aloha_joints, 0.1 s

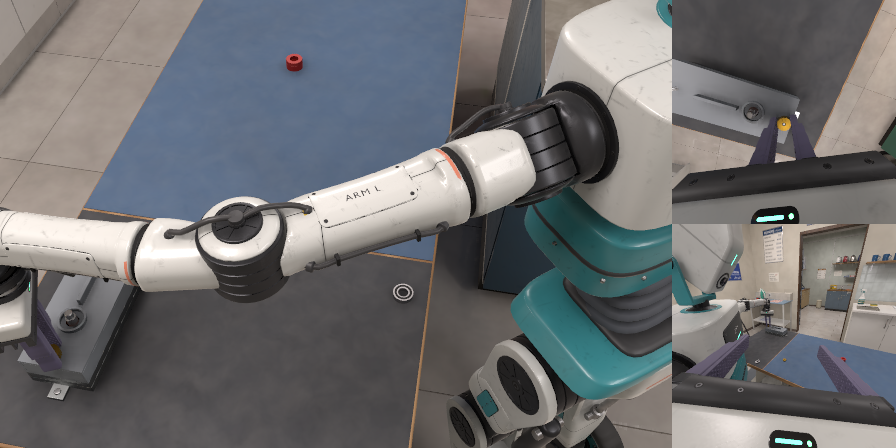R joints 22 47 37 130 -45 89 -5, 275 -197 428, 16 97 -19, 97 -19 -16, 128. L joints 39 85 -41 36 -91 86 -154, 261 795 75, 0 0 -100, -98 22 0, 23. Torso joints 403. Base. Camera -312 654 883, 57 -29 -77, -46 -89 0
[0.689, 1.482, -0.716, 0.621, -1.590, 1.494, -2.680, 0.18, 0.376, 0.822, 0.651, 2.268, -0.787, 1.559, -0.090, 1.00, 0.403, 0.000, 0.000, 0.000]

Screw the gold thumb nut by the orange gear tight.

[0.711, 1.467, -0.711, 0.602, -1.615, 1.509, -2.868, 0.27, 0.376, 0.822, 0.651, 2.267, -0.787, 1.559, -0.090, 1.00, 0.403, 0.000, 0.000, 0.000]
